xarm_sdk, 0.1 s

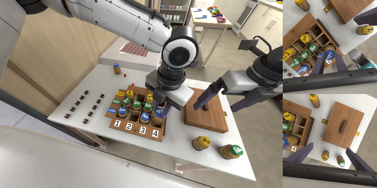R 397 -199 188, 11 2 -99, 21 -98 0, 128. L 344 -3 152, 0 0 -100, -50 -87 0, 34. Base. Head 15 51. Camera 143 20 501, 61 16 -78, 26 -97 0
right.set_servo_cartesian([397.2, -199.2, 187.8, 180.0, -6.2, 11.9])
right.set_gripper_position(850)
left.set_servo_cartesian([344.2, -3.2, 152.0, 180.0, -0.1, -30.1])
left.set_gripper_position(225)
base.move(0.0, 0.0, 0.0)
head.move(14.9, 51.1)

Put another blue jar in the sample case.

right.set_servo_cartesian([397.5, -199.2, 187.7, 180.0, -6.2, 11.8])
left.set_servo_cartesian([344.1, -2.5, 141.0, 180.0, -0.1, -30.1])
left.set_gripper_position(199)
base.move(-0.2, 0.1, 0.0)
head.move(14.8, 51.1)
